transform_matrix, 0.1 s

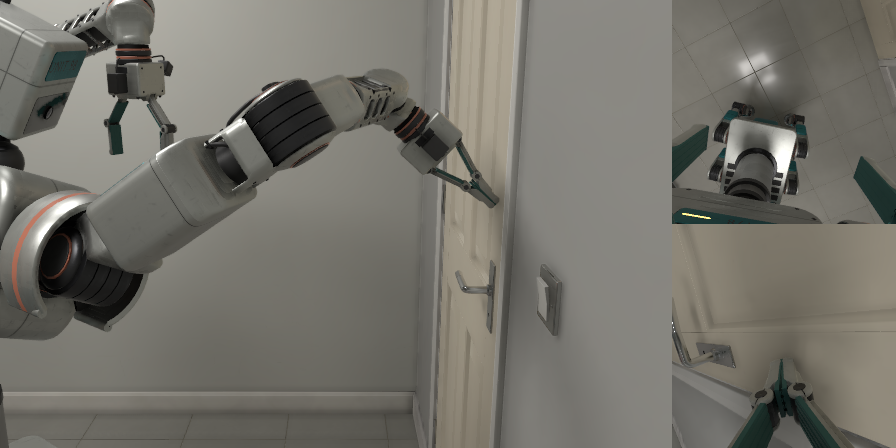R 724 -621 1078, 46 -57 -68, 42 -53 73, 0. L 416 -47 1131, 0 0 -100, 0 -100 0, 144. Camera -406 -1155 1354, 76 59 -26, 61 -79 0
right matrix: 0.778 0.423 0.464 0.724 0.628 -0.531 -0.569 -0.621 0.006 0.734 -0.679 1.078; gripper: 0.000
left matrix: 1.000 0.003 0.000 0.416 0.003 -1.000 -0.003 -0.047 0.000 0.003 -1.000 1.131; gripper: 0.144

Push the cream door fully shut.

right matrix: 0.777 0.419 0.470 0.729 0.629 -0.525 -0.573 -0.632 0.007 0.741 -0.671 1.078
left matrix: 1.000 0.003 -0.001 0.416 0.003 -1.000 -0.002 -0.048 -0.001 0.002 -1.000 1.131
